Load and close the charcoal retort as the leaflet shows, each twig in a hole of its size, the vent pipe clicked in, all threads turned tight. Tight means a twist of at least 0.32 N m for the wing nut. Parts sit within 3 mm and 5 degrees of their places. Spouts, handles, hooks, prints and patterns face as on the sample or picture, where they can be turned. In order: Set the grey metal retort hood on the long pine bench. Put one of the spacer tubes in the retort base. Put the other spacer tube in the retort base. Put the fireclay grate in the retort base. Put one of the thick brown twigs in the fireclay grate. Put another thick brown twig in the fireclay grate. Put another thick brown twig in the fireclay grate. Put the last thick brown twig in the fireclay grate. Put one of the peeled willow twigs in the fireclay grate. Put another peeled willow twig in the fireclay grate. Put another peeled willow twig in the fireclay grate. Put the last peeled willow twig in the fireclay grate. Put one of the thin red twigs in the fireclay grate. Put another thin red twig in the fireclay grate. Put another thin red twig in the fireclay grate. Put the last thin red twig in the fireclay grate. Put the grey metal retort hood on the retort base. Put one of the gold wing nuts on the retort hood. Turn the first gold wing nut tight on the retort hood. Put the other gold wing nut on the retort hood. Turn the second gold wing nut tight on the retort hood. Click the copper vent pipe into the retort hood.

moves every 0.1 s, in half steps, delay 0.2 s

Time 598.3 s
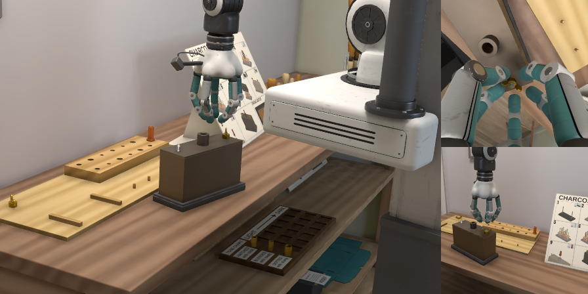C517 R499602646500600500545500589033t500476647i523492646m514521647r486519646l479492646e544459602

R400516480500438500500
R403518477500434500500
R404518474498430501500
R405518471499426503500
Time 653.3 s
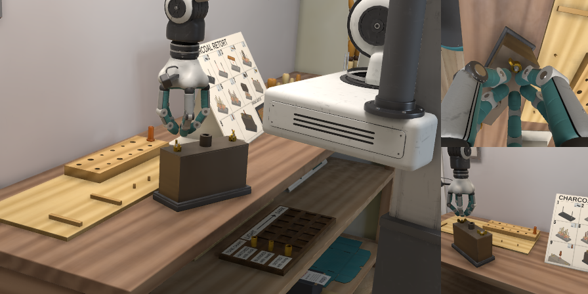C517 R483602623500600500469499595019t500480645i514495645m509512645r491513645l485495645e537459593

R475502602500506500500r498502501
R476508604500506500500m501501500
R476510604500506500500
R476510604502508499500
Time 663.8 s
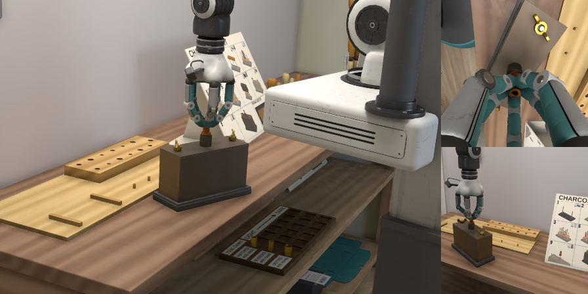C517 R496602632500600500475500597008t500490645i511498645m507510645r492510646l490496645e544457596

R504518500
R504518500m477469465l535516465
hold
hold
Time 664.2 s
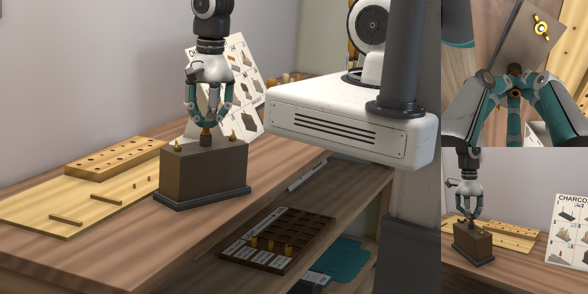C517 R496602632500600500475500597007t500490645i511499645m507510645r492509645l492493645e544457596

R504520500
R504522500
R504524500
R504524498
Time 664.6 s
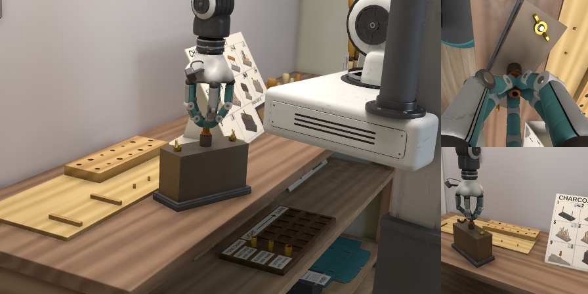C517 R496602632500600500475500597007t500490645i511499645m507510645r491509645l492493645e544457596

R503524501
R504526500
hold
hold
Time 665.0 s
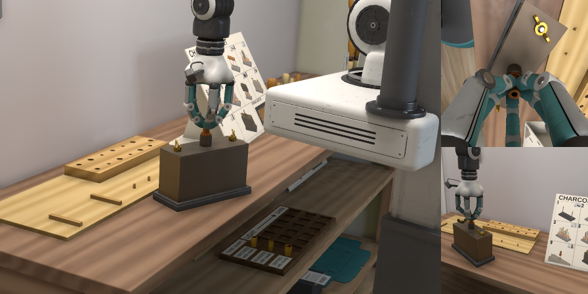C517 R496603632500600500475500597007t500490645i510501644m506510644r490508645l492492645e543457596

R505522502
R505518502
R505514502
R505510502
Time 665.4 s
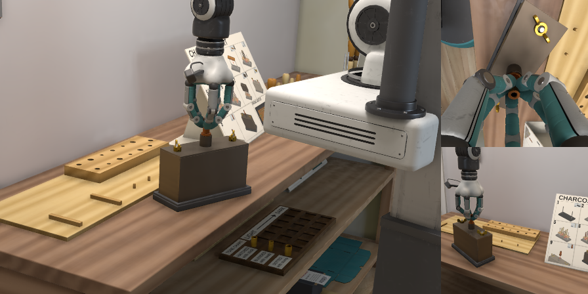C517 R496603632500600500475500597007t500490645i510502644m505510644r489508645l492491645e543457596

R505504502500500500500
R505500502
R505498502i465506467m480468467l533520465
R505496502
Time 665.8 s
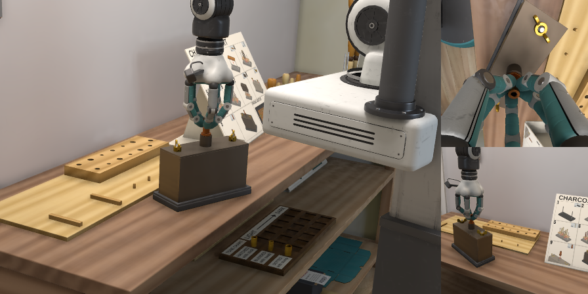C517 R496602632500600500475500597007t500490645i510502644m505510644r489507645l492491645e544457596

R505494502
hold
hold
R504498500
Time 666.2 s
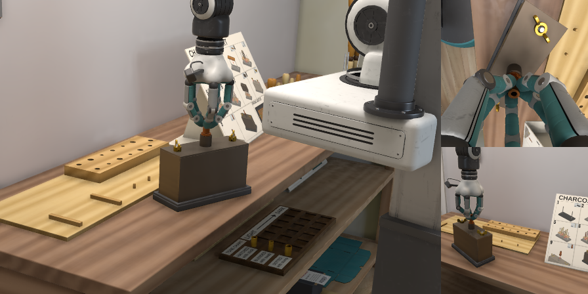C517 R496602632500600500475500597007t500490645i510503644m505510644r489507645l492491645e544457596

hold
R504498500500500500500
hold
R503498501
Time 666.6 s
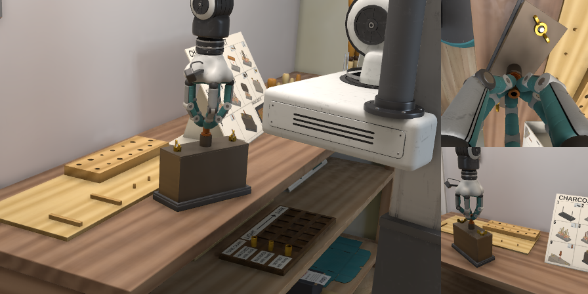C517 R496602632500600500475500597008t500490645i510503644m505511644r489507645l492491645e544457596

hold
Ri466504468m480468466l532521465
Ri467504468m479468466l531521465
Rt500526478m479467466r529471464
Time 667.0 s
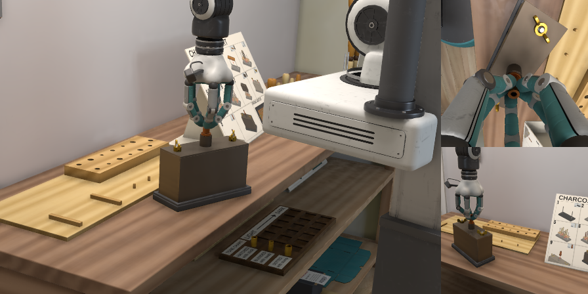C517 R496602632501600500474500597008t500490645i509503643m504511644r488507645l492491645e544457596

Ri468503469m479467466l530522465
Ri469502470m478467466
Ri470502471l529523466
Rt500521484i476503477m479472474r524474473l524518475
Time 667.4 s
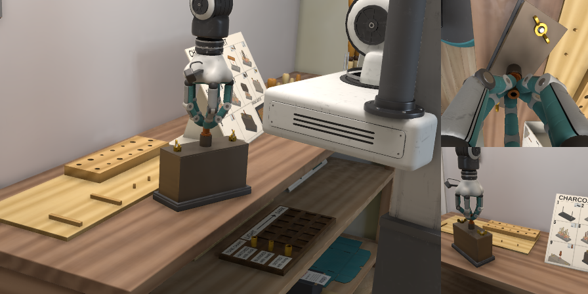C517 R496602632501600500474500597008t500490644i509504642m503511644r488507646l492491644e544457596

Rt500507494i494500493m488488492r511490492l507509493
Rt500498499i506500501m495500500r501500500l494502501
Rt500498499i507500501r500501500l493503501
Rt500498499m495500499l494503501
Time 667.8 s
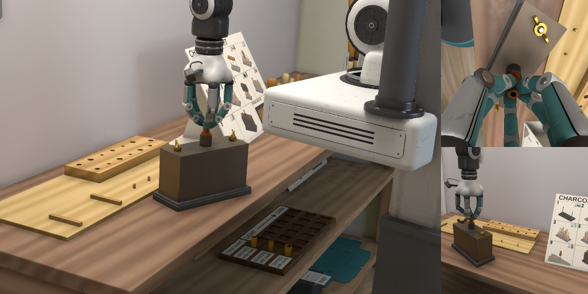C517 R496602632500600501474500597010t500488644i510504641m502512646r487507646l491490645e544457596

R504500498i503499501m498499498r500501499l496502500
Rt500498500i502499501m501500498r499502500l498499500
Rt500494501i505495502m505505498r498507500l494499501
Rt500492502i507493503m508507499r498510500l492500501
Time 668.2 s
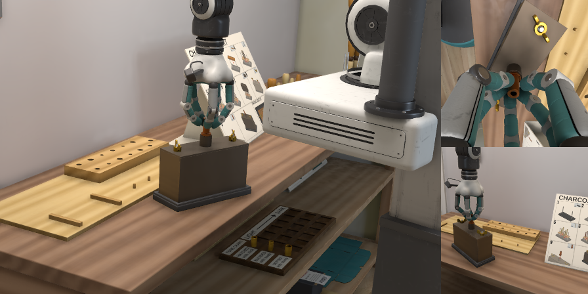C517 R496602632500600500475500597014t500486643i516504643m500515646r486508646l485492645e544457596

Rt500493502i506492503m511507499r500508500l493501501
Ri504494502m509501502r501505501
R503488501m505499502
R505476502i501498501m502498502
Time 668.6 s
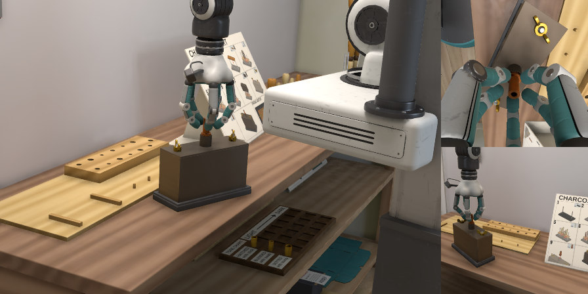C517 R496602632501600500475500597029t500478645i522496645m509521644r485517646l477492646e544457596

R506460504l501501500
R505444506t500497501i502498501m502501500r499502500l498500500
R508432523500496500500t500495501i504498500m504504500r498504500l496499500
R511426543500492500500
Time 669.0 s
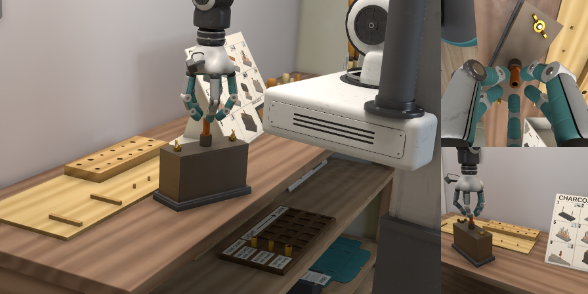C517 R497596632500600500475500597030t500477646i523494647m512519647r486518647l477493647e547455593

R516428559500492500500i502499500r498503500l498499500
R519432569500490500500
R518436571499490498500m501500500
R516440568499492498500
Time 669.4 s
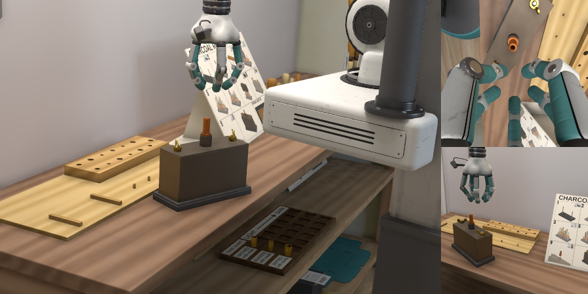C517 R499581642500600500470500595039t500472647i526492647m516523647r484522647l473492647e555452589

R514458559500494500500
R514478549500494500500
R510500531
R506512513
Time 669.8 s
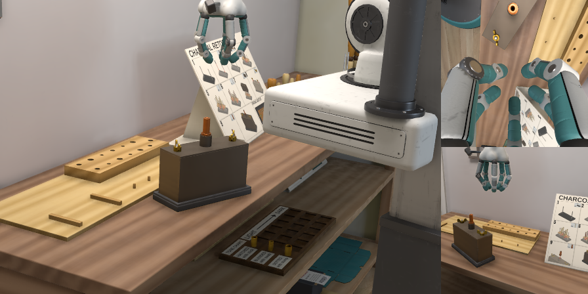C517 R502570656500600500464500593040t500472647i526492647m516523647r483523647l473492647e558452591

R503512501
hold
hold
hold
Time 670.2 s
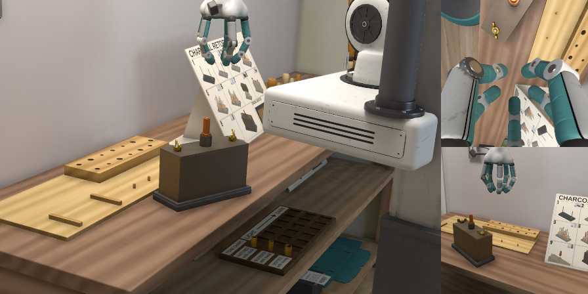C517 R503572659501600499463501593040t500472647i526492647m516523647r483523647l473492647e557453594

hold
hold
hold
hold
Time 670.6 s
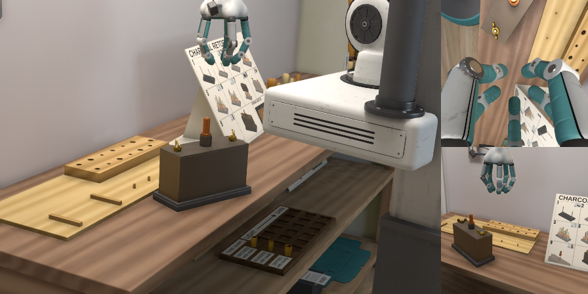C517 R503572659501600500463501593040t500472647i526492647m516523647r483523647l473492647e557453594

hold
hold
hold
hold
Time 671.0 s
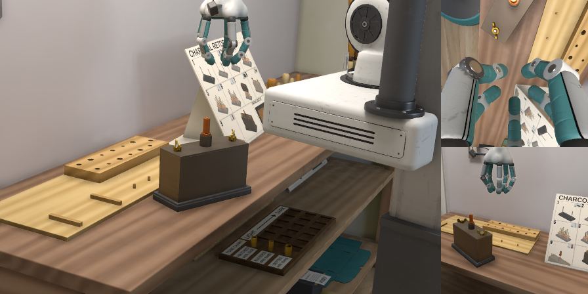C517 R503572659501600500463501593040t500472647i526492647m516523647r483523647l473492647e557453594

done
